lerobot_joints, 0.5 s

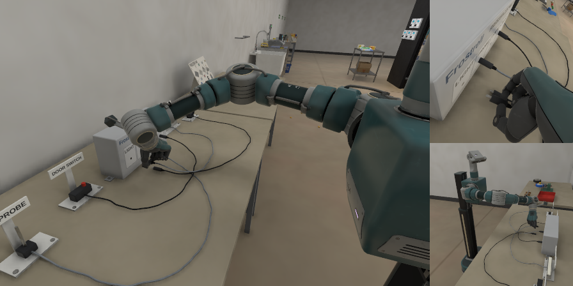R joints 96 21 -110 74 70 -98 147, 649 -154 45, 19 0 -98, -1 -100 0, 0, tips 17 37 105, 19 57 107, 7 45 62, -10 42 56, -22 42 51. Torso joints 645. Base. Camera 258 411 478, 26 -85 -46, -95 -31 3
{"j1.pos": 95.6, "j2.pos": 21.3, "j3.pos": -110.2, "j4.pos": 73.8, "j5.pos": 70.2, "j6.pos": -98.1, "j7.pos": 146.9, "grip.pos": 0, "thumb_x.pos": 17.3, "thumb_y.pos": 36.6, "thumb_z.pos": 105.1, "index_x.pos": 18.6, "index_y.pos": 56.8, "index_z.pos": 107.2, "middle_x.pos": 6.8, "middle_y.pos": 44.8, "middle_z.pos": 62.5, "ring_x.pos": -10.1, "ring_y.pos": 42.3, "ring_z.pos": 56.1, "little_x.pos": -22.0, "little_y.pos": 42.3, "little_z.pos": 50.9, "t1.pos": 644.7, "forward.pos": 0.0, "left.pos": 0.0, "turn_left.pos": 0.0}

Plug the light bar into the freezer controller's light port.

{"j1.pos": 93.0, "j2.pos": 14.2, "j3.pos": -109.2, "j4.pos": 56.5, "j5.pos": 70.7, "j6.pos": -97.2, "j7.pos": 138.8, "grip.pos": 0, "thumb_x.pos": 21.5, "thumb_y.pos": 62.6, "thumb_z.pos": 86.0, "index_x.pos": 25.7, "index_y.pos": 30.8, "index_z.pos": 85.3, "middle_x.pos": 6.8, "middle_y.pos": 44.3, "middle_z.pos": 63.1, "ring_x.pos": -10.6, "ring_y.pos": 41.7, "ring_z.pos": 56.7, "little_x.pos": -21.6, "little_y.pos": 42.3, "little_z.pos": 50.8, "t1.pos": 644.7, "forward.pos": 0.0, "left.pos": 0.0, "turn_left.pos": 0.0}
